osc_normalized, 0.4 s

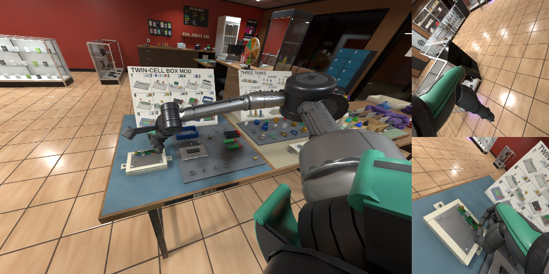R 535 -194 35, 5 1 -100, 100 -4 5, 0, tips 18 36 106, 19 56 107, 6 44 66, -10 41 59, -22 40 54. L 477 359 298, 0 0 -100, -85 -53 0, 96, tips 15 12 123, 21 -106 124, 4 -106 125, -13 -107 122, -28 -104 102. Base. Head -40 30. Camera 130 -59 400, 59 -56 -59, -64 -76 9

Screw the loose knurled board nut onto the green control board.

[0.000, 0.000, 0.000, 0.000, 0.000, 0.000, 0.93, -0.023, -0.030, 0.006, 0.014, 0.048, 0.011, 0.000, 0.000, 0.015, 0.000, -0.001, 0.021, -0.003, -0.007, 0.019, 0.000, 0.000, 0.000, 0.000, 0.000, 0.000, -1.00, 0.000, 0.000, 0.000, 0.000, 0.000, 0.000, 0.000, 0.000, 0.000, 0.000, 0.000, 0.000, 0.000, 0.000, 0.000, 0.000, 0.000, 0.000, 0.000, 0.000]
